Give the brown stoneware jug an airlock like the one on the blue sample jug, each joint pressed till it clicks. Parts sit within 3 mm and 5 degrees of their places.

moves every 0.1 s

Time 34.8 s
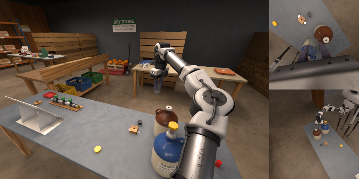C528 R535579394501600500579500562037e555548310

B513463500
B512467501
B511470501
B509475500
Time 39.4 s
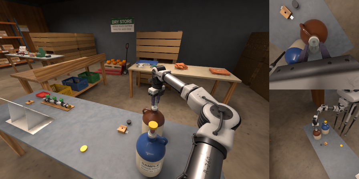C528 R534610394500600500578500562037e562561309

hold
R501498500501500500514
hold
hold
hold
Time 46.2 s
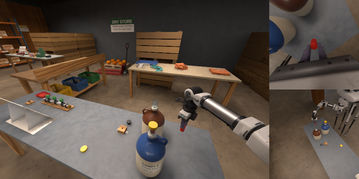C528 R573628361500600500578500562024e588569272

R469464526
R469464526
R469464526
R469464526
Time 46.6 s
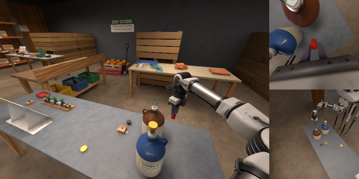C528 R558610373500600500578500562024e581562284

R469464526
R469464526
R470465526
R469466526
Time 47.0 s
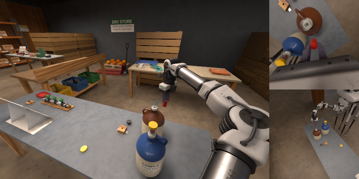C528 R545595385500600500578500562024e570555297

R470471524
R473478522500500500500
R479490518
R486504512
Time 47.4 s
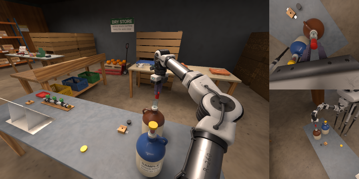C528 R535588393500600500578500562024e558552308

R494510506
R498507502
hold
R500500500
hold
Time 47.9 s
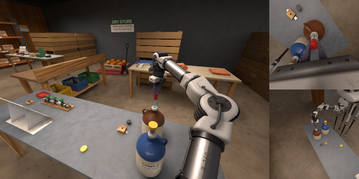C528 R534590394500600500579500562024e557553309

R501502500
R501505500
R501508501
R501510501
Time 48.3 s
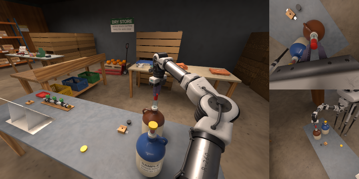C528 R534592394500600500578500562024e557554309

R500513500
R500514500
R501514500
R501514500
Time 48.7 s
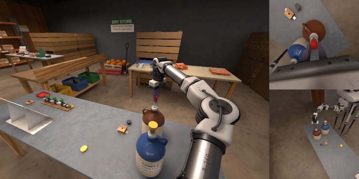C528 R534598394500600500578500562024e559556309

R500512500
R500508500
R500505500
hold
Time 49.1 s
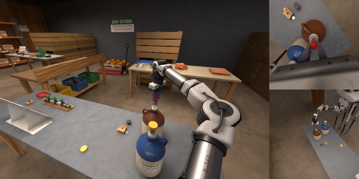C528 R535601394500600500578500562024e560558309

hold
hold
R499500500
R499501500500500500510
R499501500
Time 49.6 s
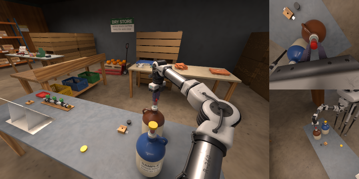C528 R534602394500600500578500562024e560558309

hold
hold
hold
hold
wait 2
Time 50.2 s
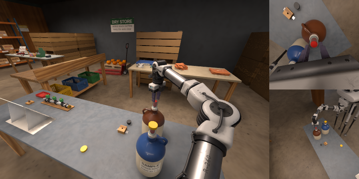C528 R534602394500600500578500562034e560558309

R497486499500500500532
R491475498
R474478493
R459490489
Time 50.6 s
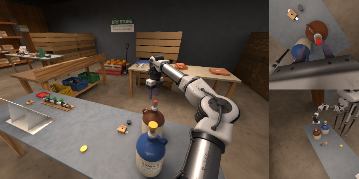C528 R527594392500600500578500562057e558555309

R451501487
R449508487
R448512487
R448514487
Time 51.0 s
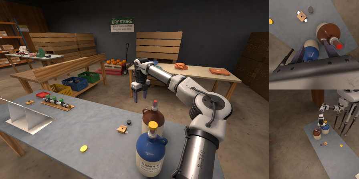C528 R505598387501600500579500562066e554553312

R449515487
R449514487
R449514487
R449515487
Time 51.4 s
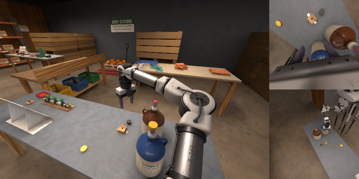C528 R483604381501600500579500562066e547554317

R449515487
R449514487
R449514486
R449514486
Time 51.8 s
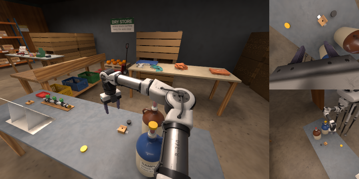C528 R462610376501600500579500562066e537556323

R449514487
R449514487
R449514487
R449514487
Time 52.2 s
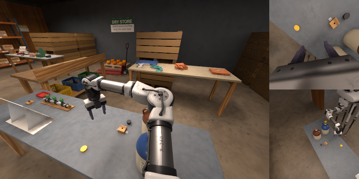C528 R440616370501600499579500562066e522558328

R450516487501500501500
R451519487
R453524487
R457530488
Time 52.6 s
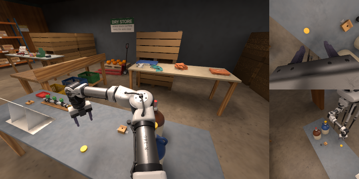C528 R422624365500600500579500562066e506562331

R463537491
R470543493
R479549495
R487551497
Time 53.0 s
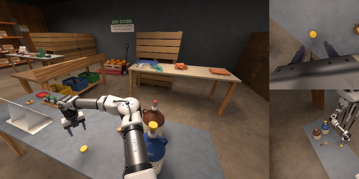C528 R409644362500600500579500562066e494572333

R494552499
R497551500
R499546500
R500539500
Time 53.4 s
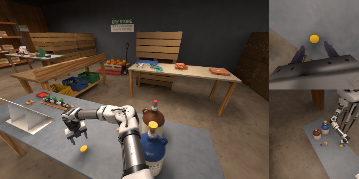C528 R407665361500600500578500562066e491583334

R501531500
R500523500
R500513501
hold
